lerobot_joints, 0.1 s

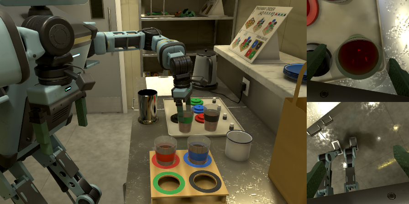R joints 138 61 -92 135 -69 95 -105, 339 -242 255, 0 0 -100, 0 -100 0, 110. L joints 115 54 -101 108 81 -74 51, 505 273 83, 13 -2 -99, -8 -100 1, 98. Torso joints 422. Base. Camera 662 -598 517, -30 87 -40, 95 32 -1
{"right_j1.pos": 138.1, "right_j2.pos": 61.2, "right_j3.pos": -92.3, "right_j4.pos": 135.2, "right_j5.pos": -69.4, "right_j6.pos": 94.7, "right_j7.pos": -105.3, "right_grip.pos": 100, "left_j1.pos": 114.7, "left_j2.pos": 54.0, "left_j3.pos": -101.1, "left_j4.pos": 108.1, "left_j5.pos": 80.6, "left_j6.pos": -74.3, "left_j7.pos": 51.1, "left_grip.pos": 89, "t1.pos": 421.8, "forward.pos": 0.0, "left.pos": 0.0, "turn_left.pos": 0.0}

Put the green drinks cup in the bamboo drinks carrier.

{"right_j1.pos": 138.1, "right_j2.pos": 61.2, "right_j3.pos": -92.3, "right_j4.pos": 135.2, "right_j5.pos": -69.4, "right_j6.pos": 94.7, "right_j7.pos": -105.3, "right_grip.pos": 100, "left_j1.pos": 114.7, "left_j2.pos": 54.0, "left_j3.pos": -101.1, "left_j4.pos": 108.1, "left_j5.pos": 80.6, "left_j6.pos": -74.3, "left_j7.pos": 51.1, "left_grip.pos": 59, "t1.pos": 421.8, "forward.pos": -0.1, "left.pos": 0.2, "turn_left.pos": 0.0}
